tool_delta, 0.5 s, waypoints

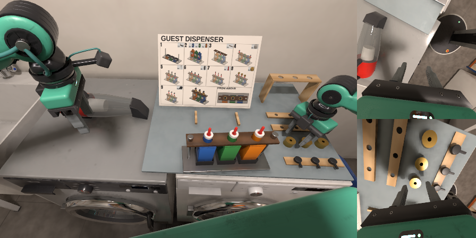R 428 502 348, 0 100 -1, 41 -1 -91, 50. L -233 318 272, 0 100 0, 22 0 -97, 54. Base. Camera 569, 0 76 65, 100 0 0

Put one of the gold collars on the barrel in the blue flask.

R498497538500501500500 L500500500 B500500500
